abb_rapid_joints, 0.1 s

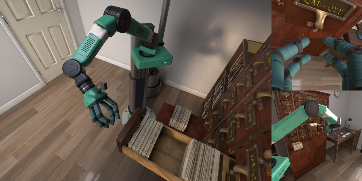R joints 50 51 69 65 67 -48, 628 -358 1171, 73 43 -54, 66 -66 37, 25, tips 18 -20 146, 18 20 147, -18 20 147, -18 -20 147. Torso joints 920. Camera 913 -352 1637, -66 21 -73, 27 96 3
MoveAbsJ [50.3,51.0,69.3,64.6,67.1,-48.4], vmax, fine, tool0;
g_MoveTo 24.5;
Set_thumb [18.4,-20.2,146.4];
Set_index [18.4,20.3,146.8];
Set_middle [-18.4,20.3,146.8];
Set_ring [-18.4,-20.3,146.8];
Set_torso [919.6];

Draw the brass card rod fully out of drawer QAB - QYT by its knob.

MoveAbsJ [47.9,52.4,69.8,66.3,64.4,-49.4], vmax, fine, tool0;
g_MoveTo 24.9;
Set_thumb [18.4,-20.3,146.4];
Set_index [18.4,20.6,146.9];
Set_middle [-18.4,20.6,146.9];
Set_ring [-18.4,-20.6,146.9];
